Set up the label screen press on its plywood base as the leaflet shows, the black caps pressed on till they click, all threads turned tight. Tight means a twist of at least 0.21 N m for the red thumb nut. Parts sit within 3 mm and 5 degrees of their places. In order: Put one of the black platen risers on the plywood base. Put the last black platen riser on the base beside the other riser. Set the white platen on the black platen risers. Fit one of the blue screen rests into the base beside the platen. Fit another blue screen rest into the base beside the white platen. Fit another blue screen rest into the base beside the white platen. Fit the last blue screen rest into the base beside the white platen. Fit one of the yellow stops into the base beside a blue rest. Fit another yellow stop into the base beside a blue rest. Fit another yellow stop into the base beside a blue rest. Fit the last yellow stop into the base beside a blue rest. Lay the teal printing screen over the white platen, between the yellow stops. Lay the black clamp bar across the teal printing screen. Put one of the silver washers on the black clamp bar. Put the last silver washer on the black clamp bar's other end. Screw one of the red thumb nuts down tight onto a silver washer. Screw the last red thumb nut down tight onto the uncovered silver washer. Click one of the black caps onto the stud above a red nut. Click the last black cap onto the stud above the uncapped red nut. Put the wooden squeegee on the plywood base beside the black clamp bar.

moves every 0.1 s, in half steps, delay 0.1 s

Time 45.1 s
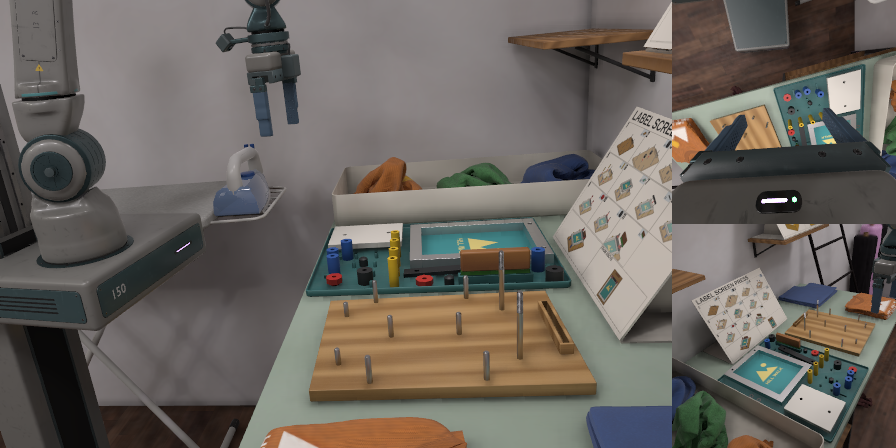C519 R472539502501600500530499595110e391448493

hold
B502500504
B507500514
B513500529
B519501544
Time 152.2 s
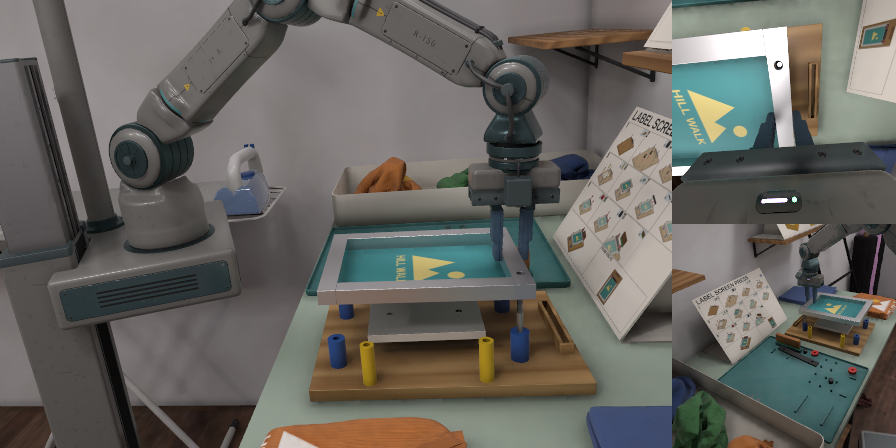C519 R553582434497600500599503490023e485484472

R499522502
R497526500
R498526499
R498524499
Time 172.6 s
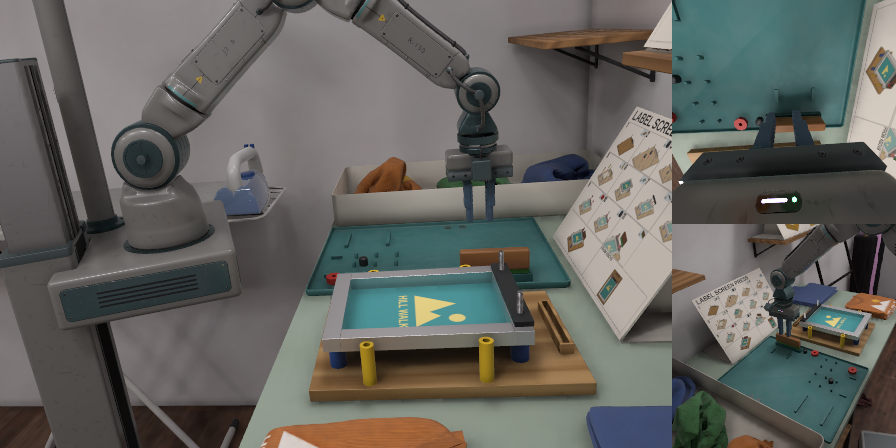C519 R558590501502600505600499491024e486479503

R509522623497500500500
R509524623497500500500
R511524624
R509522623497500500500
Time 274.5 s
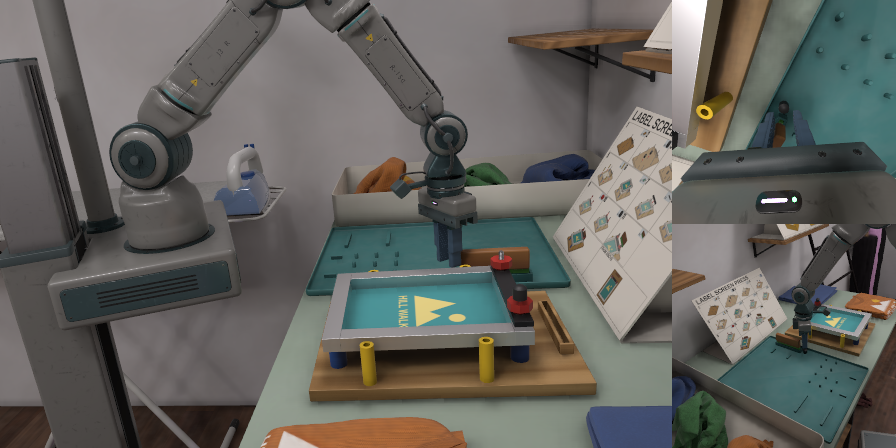C519 R541604487501600500457501590026e484478490

hold
R498518499
R498536499
R498536499
R500524500
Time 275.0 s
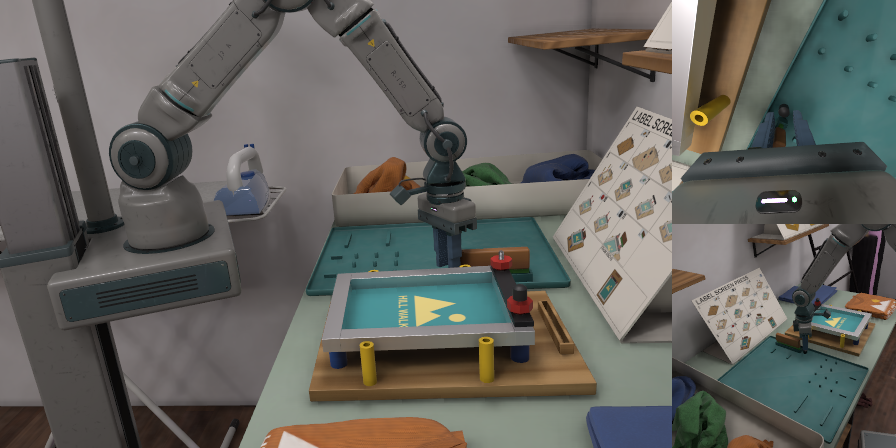C519 R541608487501600500457500590026e486480489

R499514502
R500508500
hold
R500500500
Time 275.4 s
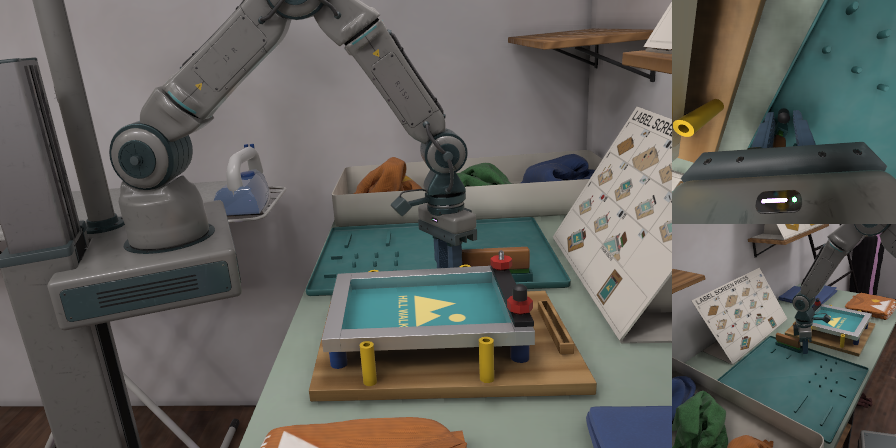C519 R541612487501600500457500590026e488482489

R500500500500500500474
hold
hold
hold
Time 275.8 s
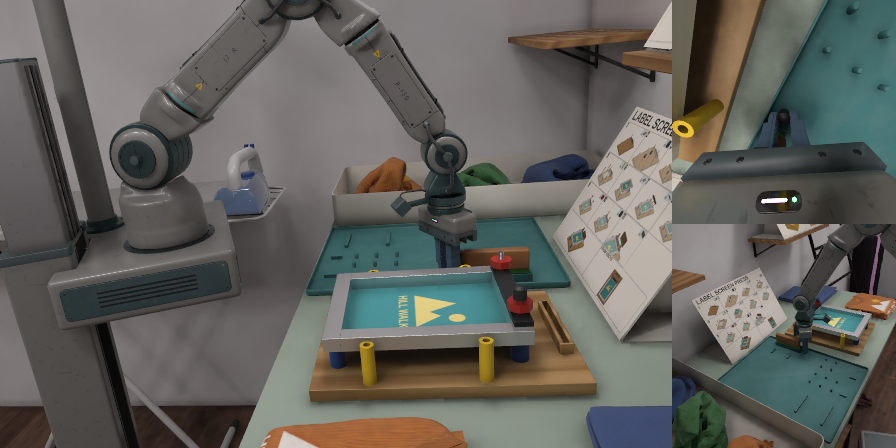C519 R541612487501600500457501590016e488482489

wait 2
R501474498
R504446493
R509422471
R518416449
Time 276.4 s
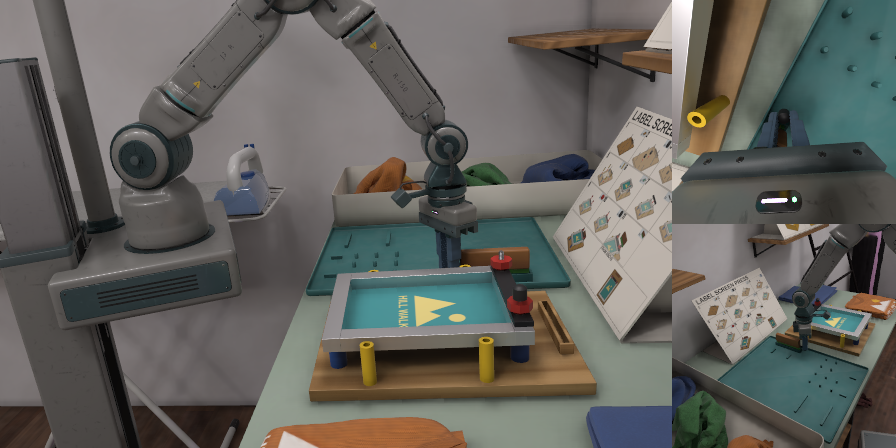C519 R541606486501600500457501590016e485479489

R529422427
R534436413
R535444408
R534448413
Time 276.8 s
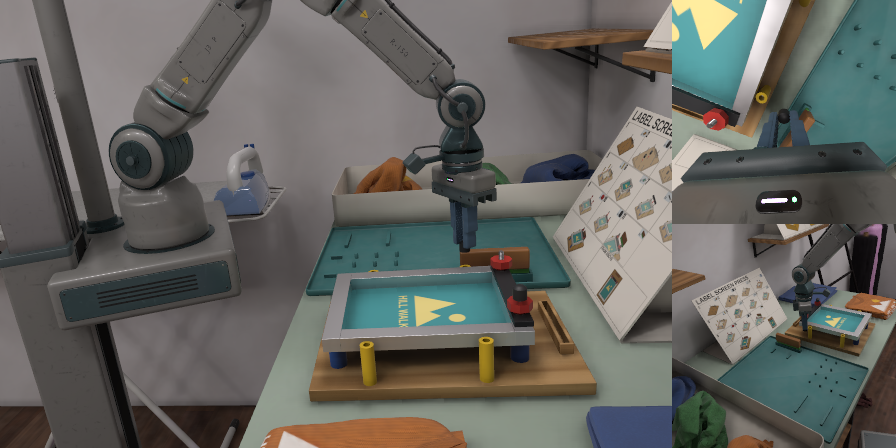C519 R547590472501600500457500590016e479474482

R529456427500500500500
R523466443
R517484459
R511498472
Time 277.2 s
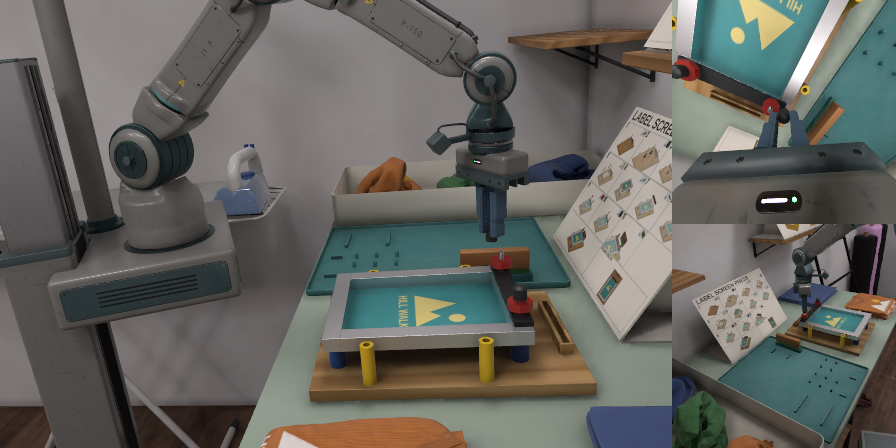C519 R553580455501600500457500590016e479476475

R506506484
R502510494
hold
R500504500
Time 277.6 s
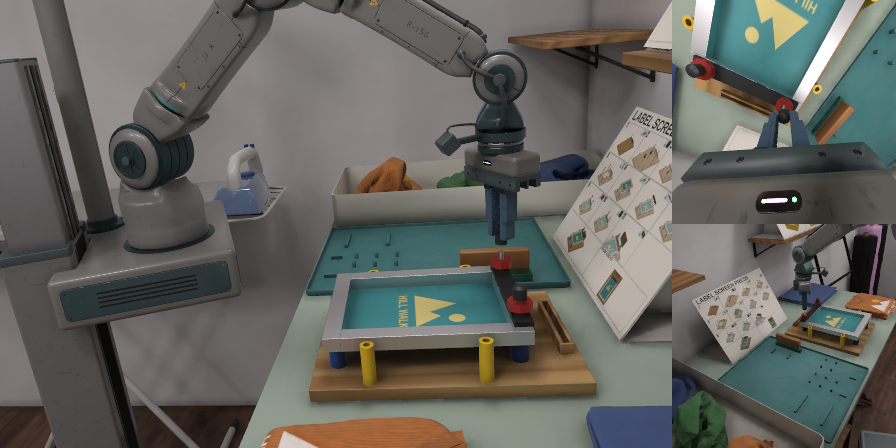C519 R555580451501600500457500590016e481479473

hold
hold
R500508500
R500514500
R500516500
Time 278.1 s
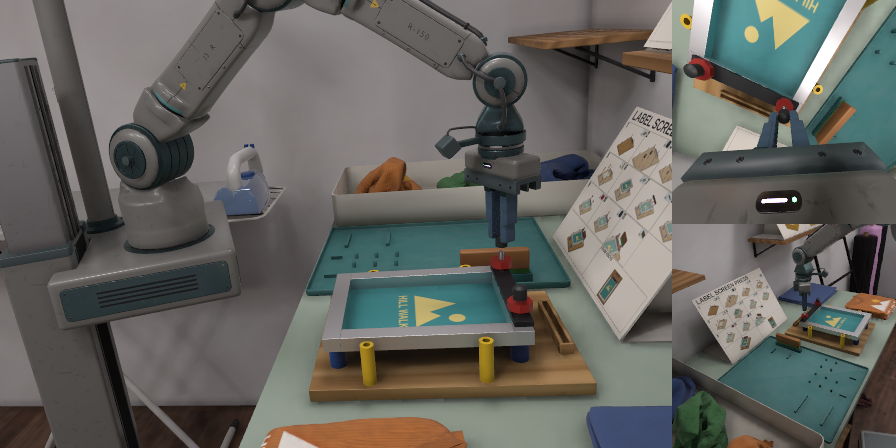C519 R555582451501600500457500590016e481479473

R500516500
R500514500
R500512500
hold
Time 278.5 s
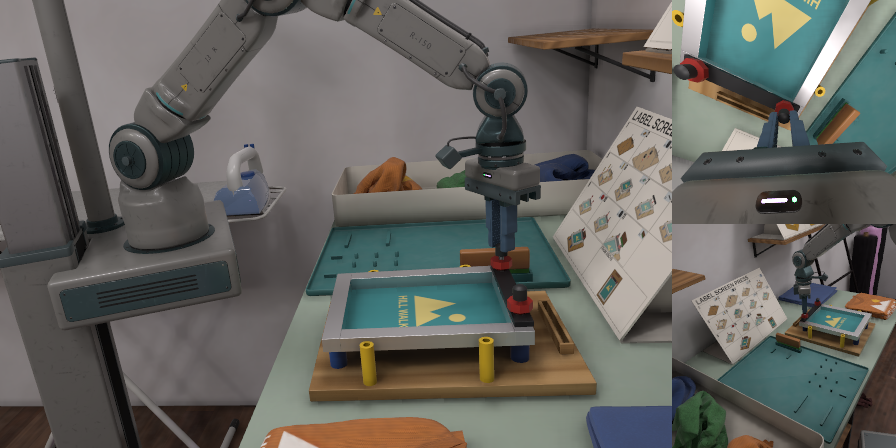C519 R555585451500600500457500590016e482481473

R500504500
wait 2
R500502500500500500510
R500500500
R500490500
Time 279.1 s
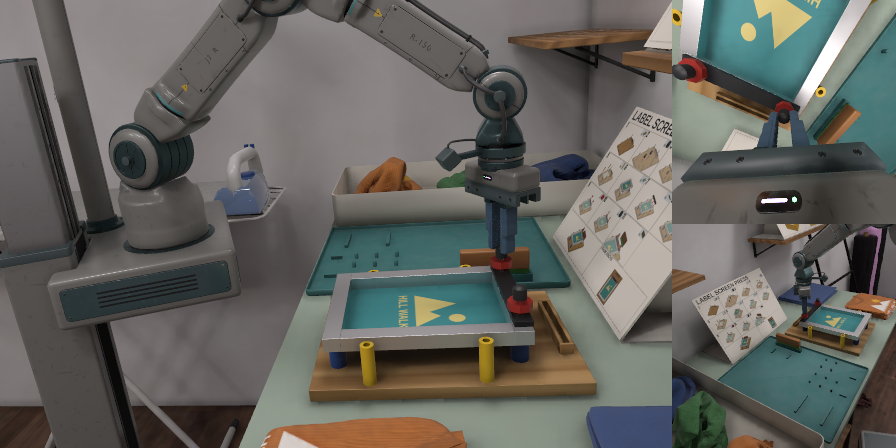C519 R555585451501600500457500590021e482481473

R500482500500500500474
R500486500
hold
hold
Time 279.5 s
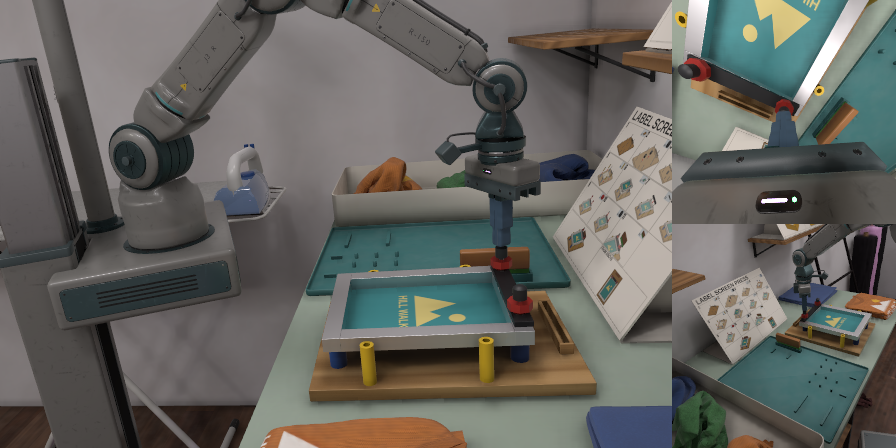C519 R555583451501600500457500590000e482480473

hold
R500504500
R500512500
R500514500
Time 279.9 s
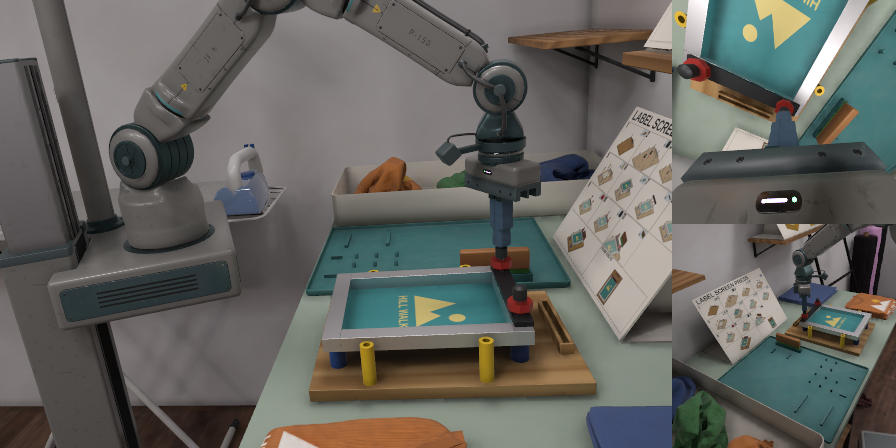C519 R555584451501600500457500590000e482480473

R500520500
R500526500
R500532500
R500538500
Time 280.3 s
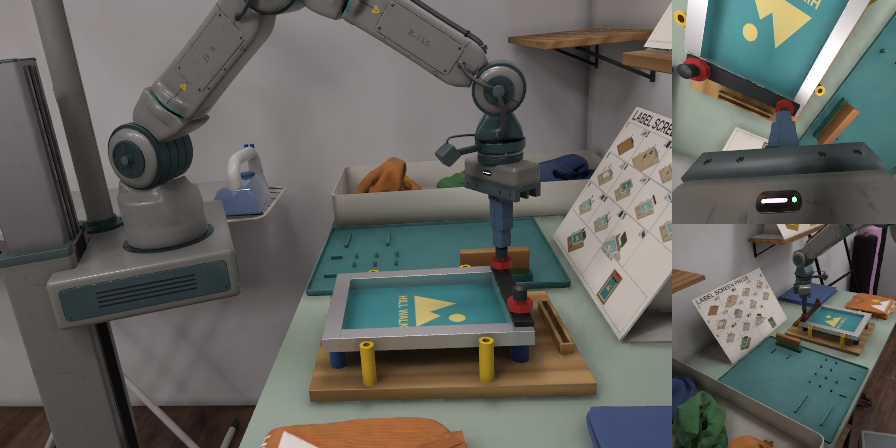C519 R555584451501600500457501590000e482480473

R500542500
hold
hold
R500528500
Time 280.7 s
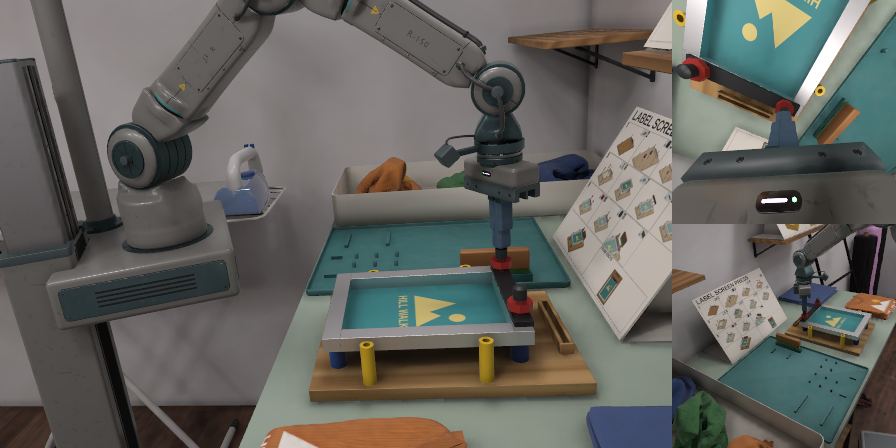C519 R555584451502600500457501590000e482480473

R500512500
R500486506502502501500
R504462517500508500530
R509470550500524500500
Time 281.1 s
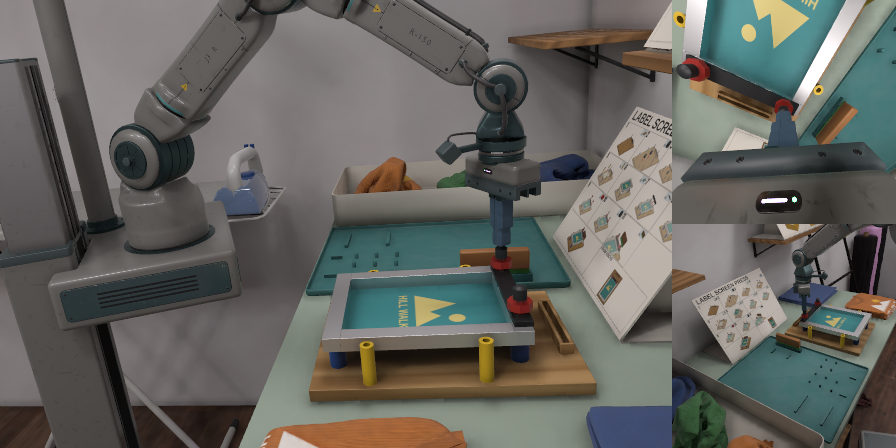C519 R555582452500600500458500591000e482480473

R515502583500538500500
R521530601500546500500
R519540602500548500500
R518540598500546500500
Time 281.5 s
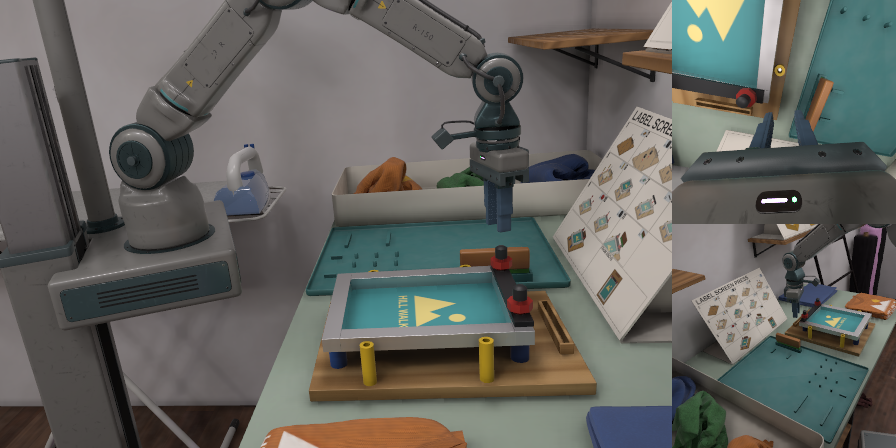C519 R559583470501600500486500599030e483478483

R517540584500542500500
R511536555500528500500
R505532528500514500500
R502520510
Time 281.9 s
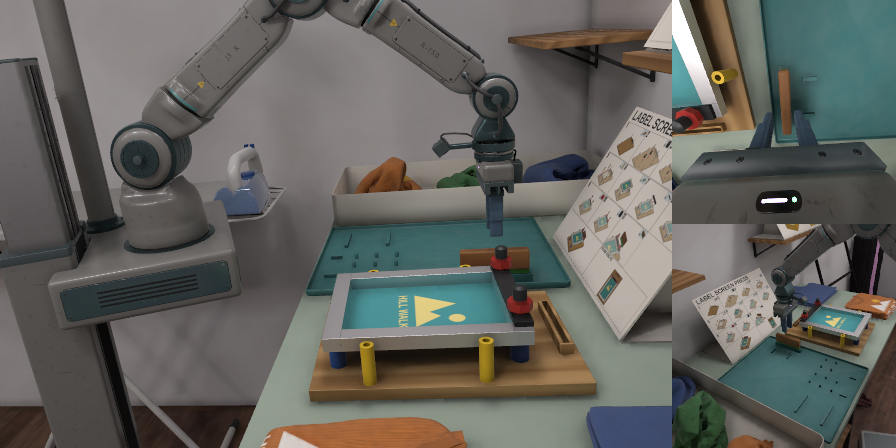C519 R561591486500600500512500599030e488482494

R500510503
hold
hold
hold
hold
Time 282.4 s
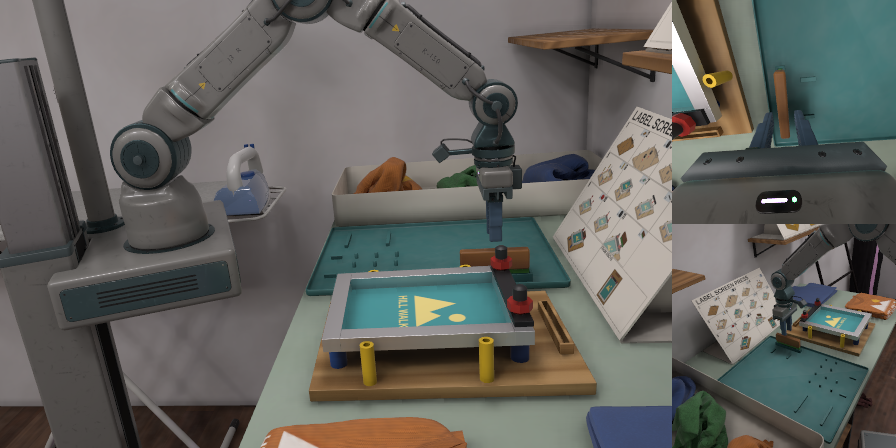C519 R562594486501600500513500599030e490484495

R500526497
R498550496501502498500
R498552499
R498538499500500500500
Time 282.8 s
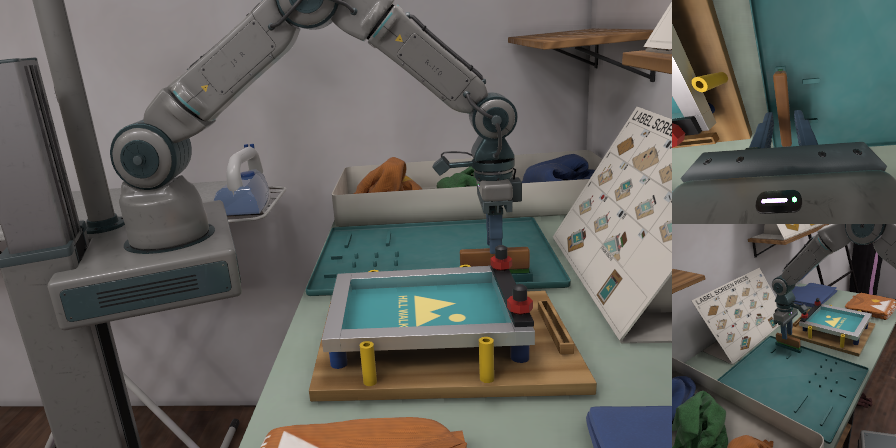C519 R561600486501600501514499599030e491486494

R500522500
R500512500
R500504500
hold
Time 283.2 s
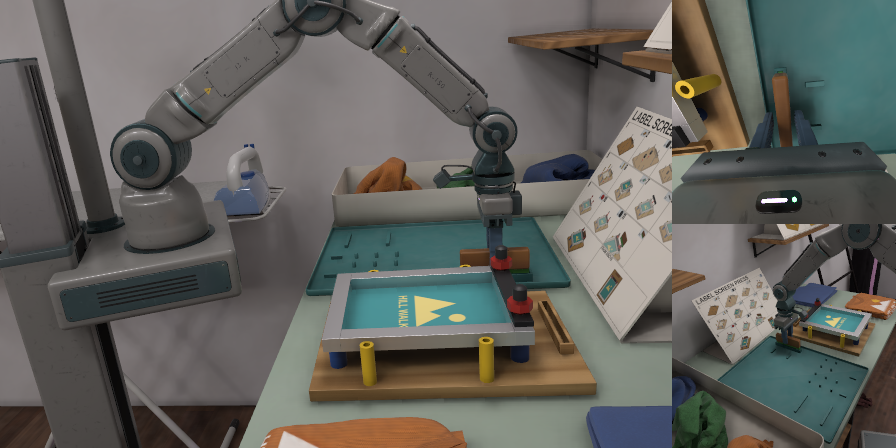C519 R561605486501600500513500599030e494489494

R500500500500500500470
hold
hold
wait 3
R500474500
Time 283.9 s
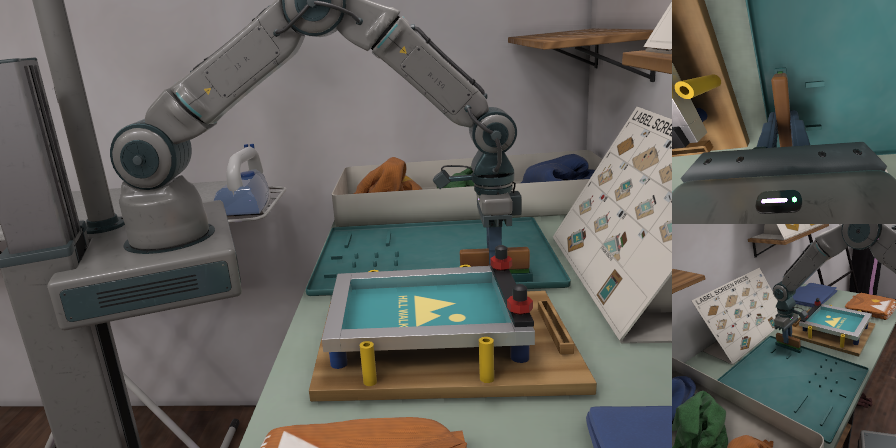C519 R561605486501600500513500599017e494489494

R500444497500502500500
R500416484500512500500
R505406467500524500500
R509422441498544499500
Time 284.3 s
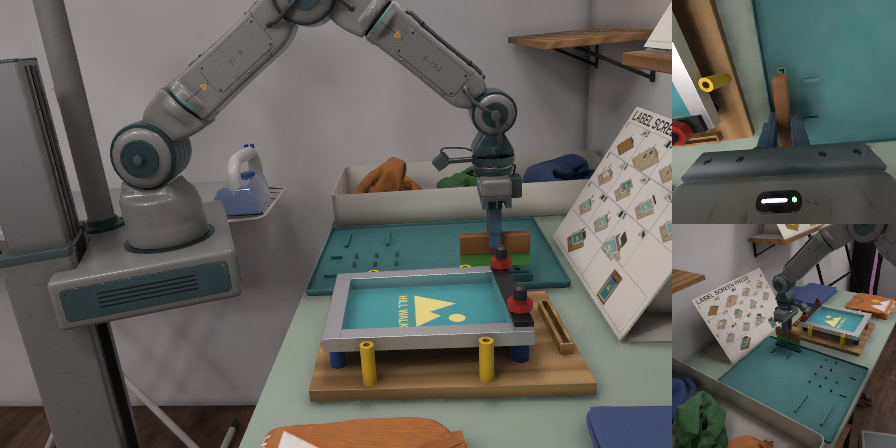C519 R561594484501600500517500598017e490484494

R511446421498560499500
R510466413500566497500
R510476410500568497500
R510480410498568499500
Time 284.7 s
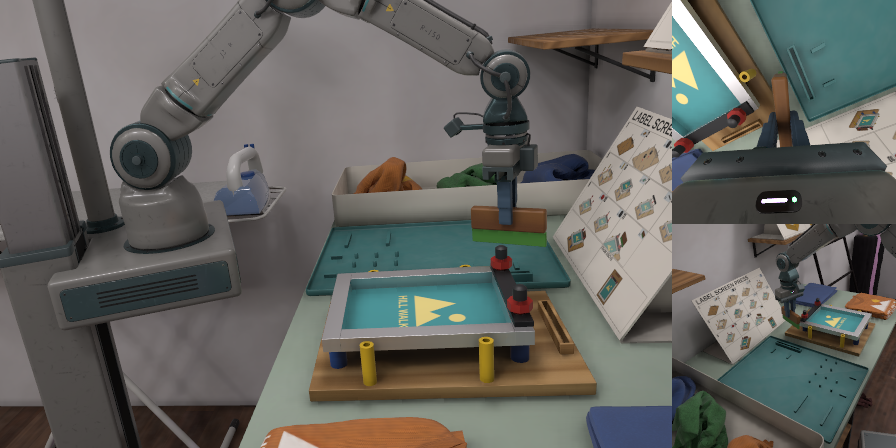C519 R564581469502600499555499584017e487481491

R511482411498568499500
R513482410498568499500
R511482409497568500500
R510490410497568500500
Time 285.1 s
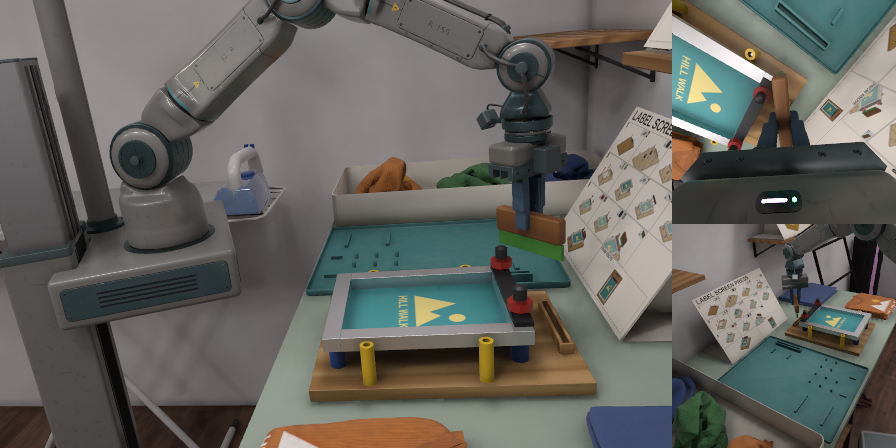C519 R566577449503600497589499545017e490486485

R509504414497564500500
R507532432497552500500
R505560451498536499500
R504566474498520499500
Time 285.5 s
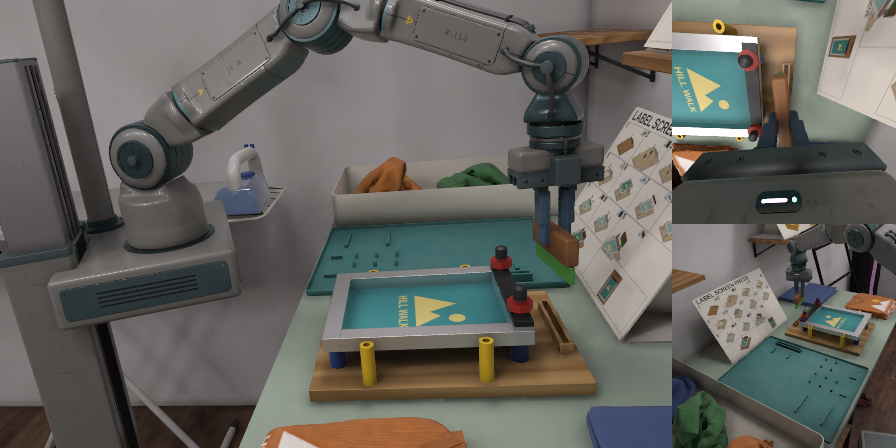C519 R568578431500600495600500500017e495496478

R501558490498508499500
R500544500
R502530501
R500520500500500500500
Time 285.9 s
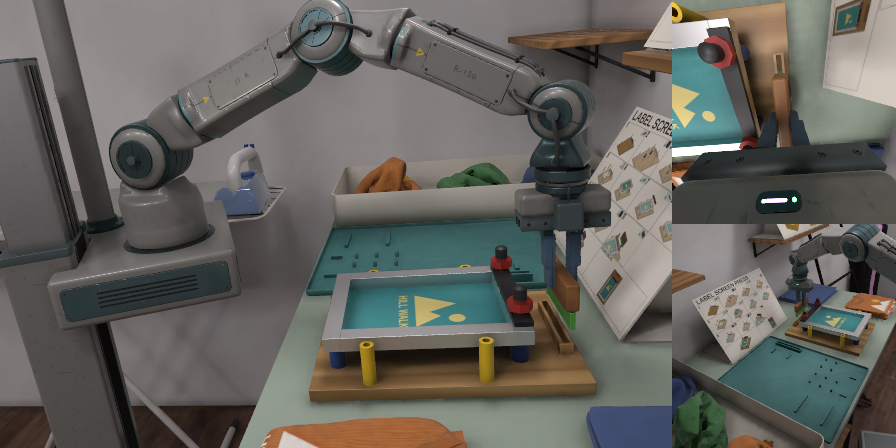C519 R568591428500600495600499490017e498503476

R500512500
hold
R500502500
hold
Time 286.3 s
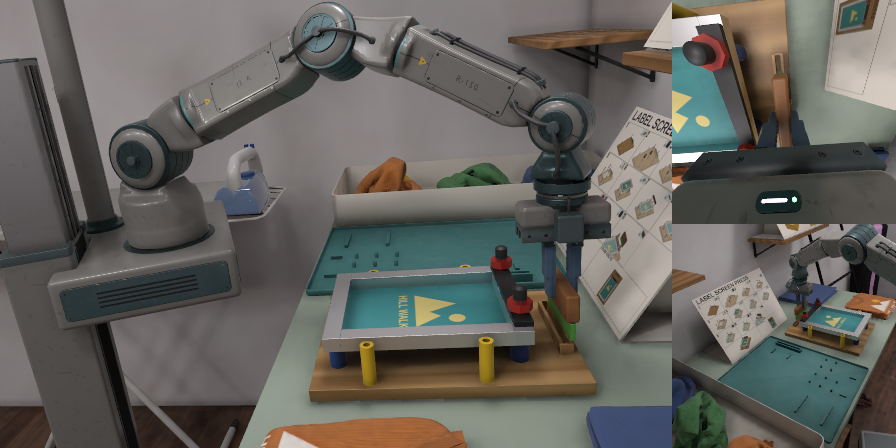C519 R569594428500600494600499490017e499504476

R499500502
hold
hold
R500502500
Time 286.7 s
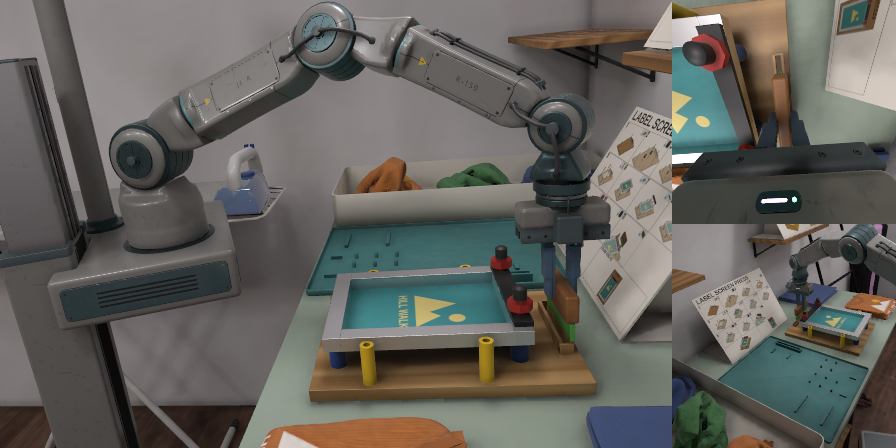C519 R568594428500600495600499490017e499504476

R500504503
R500508503
R499510504
R499508507
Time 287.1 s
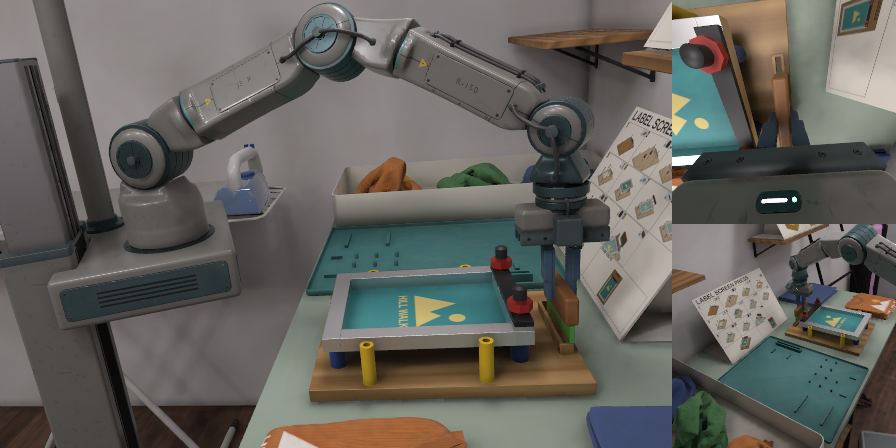C519 R568596428500600494600499490017e499505476

R498502511
R498502514
R498502514
R499500513
